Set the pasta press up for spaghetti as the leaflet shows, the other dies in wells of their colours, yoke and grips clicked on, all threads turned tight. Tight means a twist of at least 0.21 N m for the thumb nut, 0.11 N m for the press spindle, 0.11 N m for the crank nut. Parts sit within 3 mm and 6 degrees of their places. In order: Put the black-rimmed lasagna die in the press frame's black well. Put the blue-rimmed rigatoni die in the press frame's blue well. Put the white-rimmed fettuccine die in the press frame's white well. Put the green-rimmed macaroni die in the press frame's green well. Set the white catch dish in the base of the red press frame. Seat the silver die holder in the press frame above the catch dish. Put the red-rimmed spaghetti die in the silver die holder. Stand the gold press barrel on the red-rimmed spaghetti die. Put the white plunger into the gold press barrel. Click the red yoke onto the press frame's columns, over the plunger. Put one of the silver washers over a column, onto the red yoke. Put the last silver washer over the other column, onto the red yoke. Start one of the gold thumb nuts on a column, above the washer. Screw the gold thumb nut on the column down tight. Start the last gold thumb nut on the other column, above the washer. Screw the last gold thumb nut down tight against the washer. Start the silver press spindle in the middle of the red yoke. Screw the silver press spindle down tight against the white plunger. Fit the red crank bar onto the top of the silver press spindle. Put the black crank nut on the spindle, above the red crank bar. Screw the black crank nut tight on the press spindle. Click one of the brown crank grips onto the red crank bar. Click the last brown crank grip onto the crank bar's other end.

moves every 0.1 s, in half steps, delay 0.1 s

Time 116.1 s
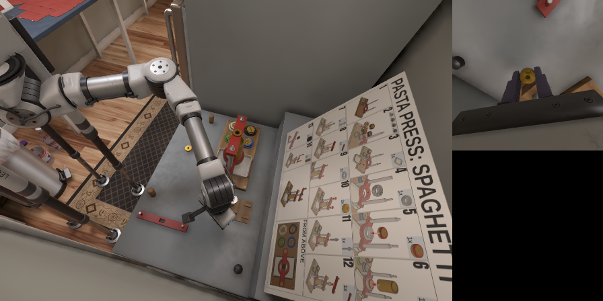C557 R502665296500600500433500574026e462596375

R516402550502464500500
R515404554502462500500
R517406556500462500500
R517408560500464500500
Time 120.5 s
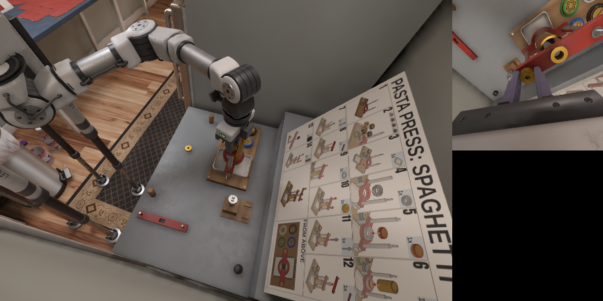C557 R512623336502600499567499574025e449583399

R500504500500612500500
R500504498500612500500e500502500
R502504498500610500500e498492500
R502504498500610500500
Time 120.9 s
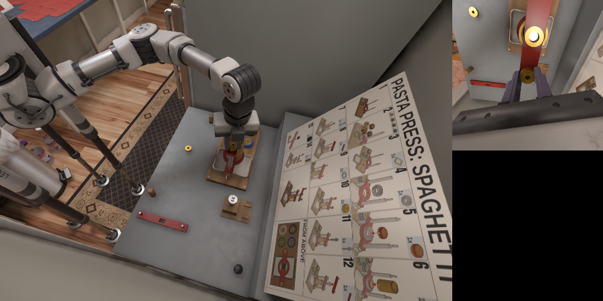C557 R513623336501600499600499500025e450584399

R502504498500612500500
R502504498500612500500
R500504498500612500500
R500504498500612500500e498486498
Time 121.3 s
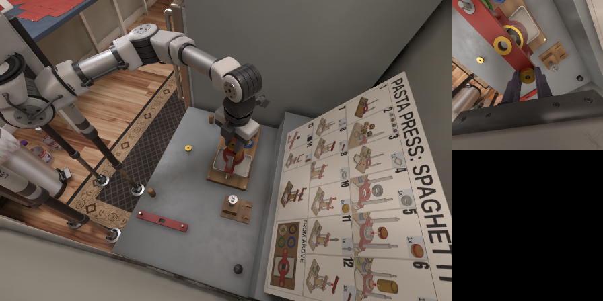C557 R513623336501600498567498426025e450585399

R500504498500612500500
R500504498500610500500
R500504498500600500500
R500506496500586500511
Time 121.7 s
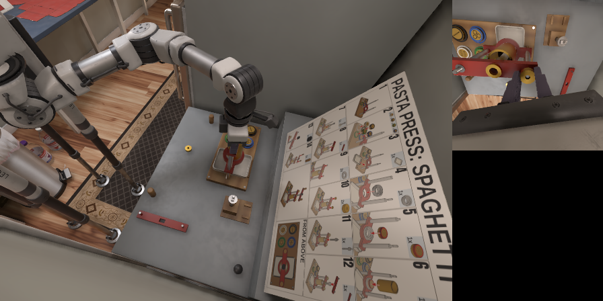C557 R513623336500600499491499400025e450584399

R500506498500564500500
R500506498500540500500
R500504498500502500500
R500500500500464500500
